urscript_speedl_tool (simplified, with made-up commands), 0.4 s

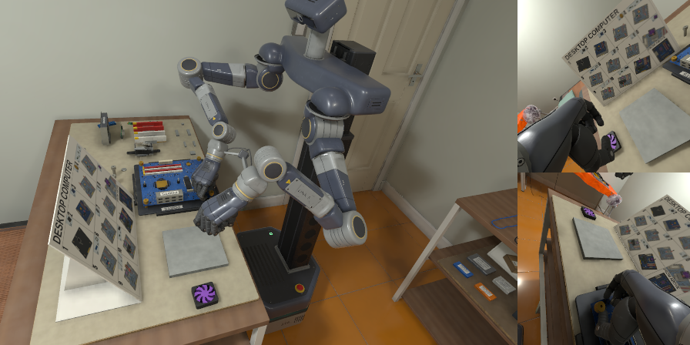R -82 764 879, -1 100 1, -42 0 -91, 10, tips 14 29 106, 18 64 108, 7 44 74, -10 41 66, -21 39 59. L -29 616 582, 0 100 0, 94 0 35, 10, tips 18 -29 107, 17 -64 108, 6 -44 74, -10 -40 66, -22 -39 59. Base. Camera 797, 8 58 81, 99 -14 0

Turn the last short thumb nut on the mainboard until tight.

right: speedl(in_tool([0.034, -0.054, 0.000, 0.00, 0.00, 0.00]), a=5)
right: rq_move(234)
right: set_thumb([0.003, 0.001, -0.003])
right: set_index([0.000, 0.000, 0.000])
right: set_middle([0.000, 0.000, 0.000])
right: set_ring([0.000, 0.000, 0.000])
right: set_little([0.000, 0.000, 0.000])
left: speedl(in_tool([0.001, 0.001, -0.001, 0.00, 0.00, 0.00]), a=5)
left: rq_move(229)
left: set_thumb([0.000, 0.000, 0.000])
left: set_index([0.000, 0.000, 0.000])
left: set_middle([0.000, 0.000, 0.000])
left: set_ring([0.000, 0.000, 0.000])
left: set_little([0.000, 0.000, 0.000])
set_base([0.000, 0.000, 0.002])
